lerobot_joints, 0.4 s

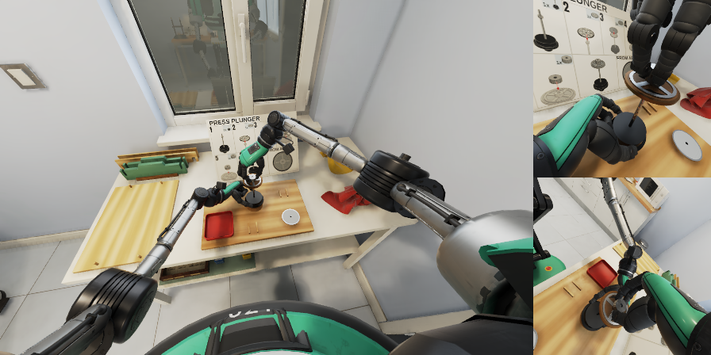R joints 63 16 -63 53 94 -77 -77, 528 -30 956, 0 0 -100, -23 97 0, 16, tips 16 31 124, 24 63 125, 5 63 125, -10 42 56, -22 41 51. L joints 28 6 -25 51 78 -43 -16, 531 -17 825, -19 -74 -65, -97 25 0, 40, tips 17 -9 124, 16 -84 125, 6 -45 63, -10 -43 56, -22 -42 51. Torso joints 379. Base. Head -9 47. Camera 85 -12 1437, 67 -10 -74, -15 -99 0
{"right_j1.pos": 63.0, "right_j2.pos": 16.2, "right_j3.pos": -63.0, "right_j4.pos": 53.4, "right_j5.pos": 93.6, "right_j6.pos": -77.1, "right_j7.pos": -76.9, "right_grip.pos": 17, "right_thumb_x.pos": 16.4, "right_thumb_y.pos": 31.3, "right_thumb_z.pos": 124.1, "right_index_x.pos": 23.9, "right_index_y.pos": 62.5, "right_index_z.pos": 125.4, "right_middle_x.pos": 5.5, "right_middle_y.pos": 62.8, "right_middle_z.pos": 124.6, "right_ring_x.pos": -9.8, "right_ring_y.pos": 42.2, "right_ring_z.pos": 56.0, "right_little_x.pos": -21.9, "right_little_y.pos": 41.3, "right_little_z.pos": 50.9, "left_j1.pos": 28.3, "left_j2.pos": 5.8, "left_j3.pos": -25.2, "left_j4.pos": 50.5, "left_j5.pos": 77.5, "left_j6.pos": -42.9, "left_j7.pos": -16.5, "left_grip.pos": 42, "left_thumb_x.pos": 16.7, "left_thumb_y.pos": -8.9, "left_thumb_z.pos": 124.3, "left_index_x.pos": 16.2, "left_index_y.pos": -83.7, "left_index_z.pos": 125.4, "left_middle_x.pos": 6.1, "left_middle_y.pos": -44.8, "left_middle_z.pos": 63.1, "left_ring_x.pos": -10.0, "left_ring_y.pos": -42.9, "left_ring_z.pos": 56.2, "left_little_x.pos": -22.0, "left_little_y.pos": -41.9, "left_little_z.pos": 50.7, "t1.pos": 379.5, "forward.pos": 0.0, "left.pos": 0.0, "turn_left.pos": 0.0, "pan.pos": -8.7, "tilt.pos": 46.7}

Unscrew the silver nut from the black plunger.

{"right_j1.pos": 68.6, "right_j2.pos": 5.2, "right_j3.pos": -63.7, "right_j4.pos": 32.6, "right_j5.pos": 95.0, "right_j6.pos": -88.4, "right_j7.pos": -99.9, "right_grip.pos": 2, "right_thumb_x.pos": 14.1, "right_thumb_y.pos": 45.2, "right_thumb_z.pos": 119.1, "right_index_x.pos": 22.7, "right_index_y.pos": 53.4, "right_index_z.pos": 122.3, "right_middle_x.pos": 5.5, "right_middle_y.pos": 56.2, "right_middle_z.pos": 122.0, "right_ring_x.pos": -9.9, "right_ring_y.pos": 43.7, "right_ring_z.pos": 55.4, "right_little_x.pos": -21.6, "right_little_y.pos": 41.3, "right_little_z.pos": 50.8, "left_j1.pos": 28.4, "left_j2.pos": 5.3, "left_j3.pos": -25.2, "left_j4.pos": 49.3, "left_j5.pos": 77.7, "left_j6.pos": -42.7, "left_j7.pos": -17.4, "left_grip.pos": 26, "left_thumb_x.pos": 15.1, "left_thumb_y.pos": -42.6, "left_thumb_z.pos": 118.2, "left_index_x.pos": 18.1, "left_index_y.pos": -51.8, "left_index_z.pos": 119.1, "left_middle_x.pos": 6.1, "left_middle_y.pos": -44.4, "left_middle_z.pos": 63.2, "left_ring_x.pos": -10.2, "left_ring_y.pos": -42.7, "left_ring_z.pos": 56.1, "left_little_x.pos": -21.6, "left_little_y.pos": -41.9, "left_little_z.pos": 50.5, "t1.pos": 379.2, "forward.pos": 0.1, "left.pos": 0.2, "turn_left.pos": 0.0, "pan.pos": -8.6, "tilt.pos": 46.7}
